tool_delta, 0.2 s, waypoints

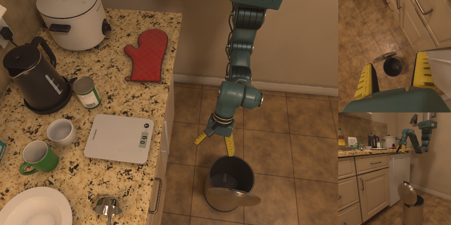R 127 871 367, -14 92 -37, -92 2 39, 92. Base. Camera 1760, -3 86 51, 100 3 0

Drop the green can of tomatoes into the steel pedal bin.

R519549463496507508501 B500500500
